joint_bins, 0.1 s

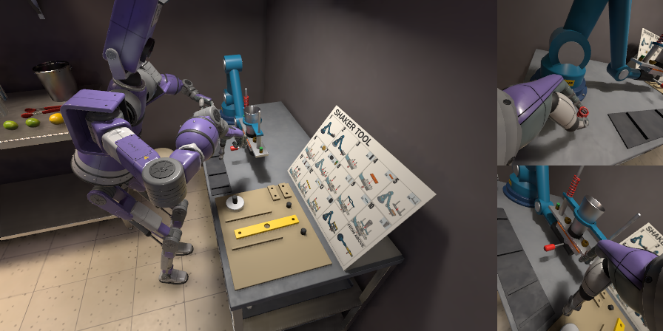R joints 109 49 -86 132 62 -64 43, 420 -45 187, 0 0 -100, 71 70 0, 95, tips 15 -9 124, 23 98 127, 6 103 125, -10 41 66. L joints 146 131 -135 83 138 -60 -36, 249 491 52, 19 -74 -64, -97 -25 0, 9, tips 15 -28 125, 16 -61 126, 6 -44 74, -10 -40 66. Torso joints 433. Base. Camera 490 -841 796, 0 76 -65, 100 0 -1

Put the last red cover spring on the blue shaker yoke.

128 128 128 128 128 128 128 255 128 128 128 128 128 128 128 128 128 128 128 128 128 128 128 128 128 128 128 0 128 126 127 127 129 127 128 128 128 128 128 128 128 128 128 128
